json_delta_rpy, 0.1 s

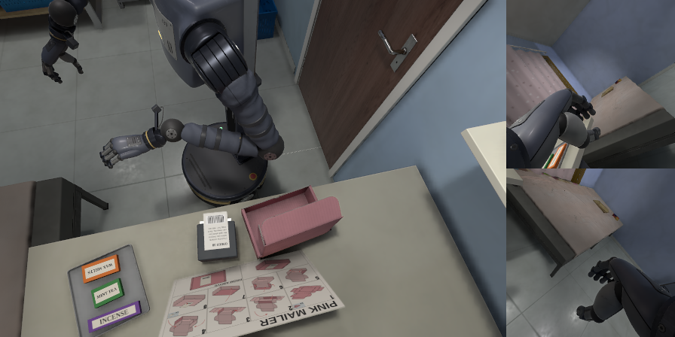R 445 -279 956, -1 0 -100, 100 0 -1, 62, tips 15 9 125, 21 85 125, 4 86 125, -13 86 122, -27 88 109. L 427 115 943, 64 -13 -76, -74 16 -65, 25, tips 15 -27 124, 21 -67 125, 4 -67 125, -12 -67 121, -27 -69 109. Base. Camera 268 650 1739, -23 -31 -92, -85 53 4

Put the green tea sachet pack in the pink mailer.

{"right": {"grip": 0.65}, "left": {"position": {"x": -0.4, "y": 0.3, "z": -0.1}}, "base": {"forward": 0.0, "left": 0.0, "turn_left": 3.4}}
